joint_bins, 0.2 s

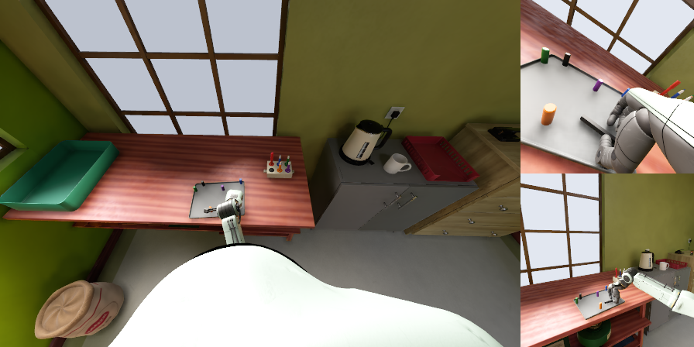R joints -1 -4 108 -13 -67 27, 565 -15 805, 6 5 -100, 92 -40 3, 10, tips 23 36 129, 23 78 131, 8 52 89, -13 48 80. Torso joints 676. Camera 102 -23 1650, 59 -19 -79, -30 -95 0

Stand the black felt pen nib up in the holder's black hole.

136 131 124 146 136 99 23 128 128 128 128 128 128 128 128 128 128 128 128 128
